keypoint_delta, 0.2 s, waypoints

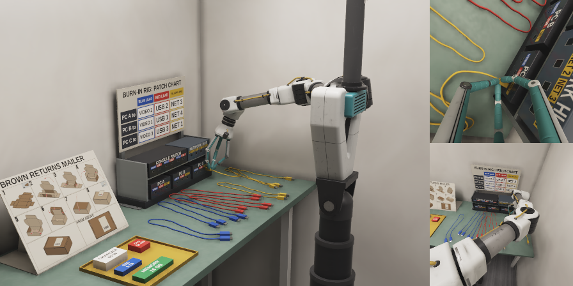R -21 719 2393, -37 93 -5, -83 -30 48, 9, tips 0 -12 202, 12 -2 199, -8 -6 198. Base. Camera 781, 0 25 97, 100 0 0

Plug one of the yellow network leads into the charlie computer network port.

R493504504491498508507503499t500517494i490516500m505494497 B500500500
